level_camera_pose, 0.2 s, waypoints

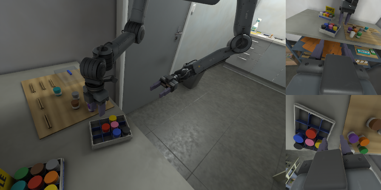R -139 453 411, 0 100 0, -84 0 55, 43. L 134 424 559, -74 21 -64, -66 0 75, 60. Base. Camera 527, 9 63 77, 99 -14 0
R465613353500600500416500555043 L534606390426521436434500575060 B500500500

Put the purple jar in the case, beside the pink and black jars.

R458613362500600500402500522049 L534606390427521435434500575060
